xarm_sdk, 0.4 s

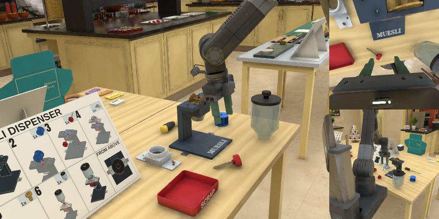R 475 44 920, -14 -8 -99, -34 -93 13, 59. Base. Camera 281 1008 1325, 35 -86 -36, -93 -36 -6
arm.set_servo_cartesian([474.7, 43.7, 919.7, 172.8, 6.1, -20.8])
arm.set_gripper_position(458)
base.move(0.0, 0.0, 0.0)

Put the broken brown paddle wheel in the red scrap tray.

arm.set_servo_cartesian([527.4, 5.7, 990.7, 175.1, -0.2, -61.4])
base.move(0.0, 0.1, 0.0)
